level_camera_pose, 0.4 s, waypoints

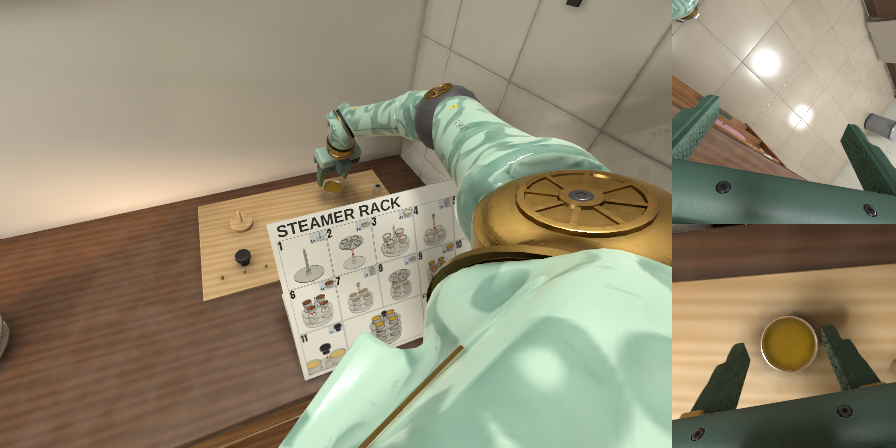R -10 538 707, -15 94 30, 88 -1 47, 66. L -373 282 -64, -13 86 -50, -55 -48 -68, 110. Base. Head -53 46. Camera 610, 0 72 70, 100 0 0
R497635427485594530588499547066 L407570234487586450445452432110 B500500500 E500500

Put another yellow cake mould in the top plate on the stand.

R498643427 L407571234
